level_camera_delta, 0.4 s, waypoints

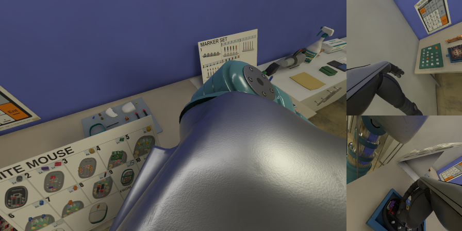R 102 560 286, -5 100 2, -91 -4 -42, 1, tips 18 35 105, 19 57 108, 6 44 63. L -487 214 -380, 0 100 0, 93 0 -36, 96, tips 15 12 123, 21 -106 124, 4 -106 125. Base. Head -69 51. Camera 1397, 0 78 63, 100 0 0

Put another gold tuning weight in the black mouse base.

R500506501500500500499t501504499i501494497m500501500 L500500500 B500500500
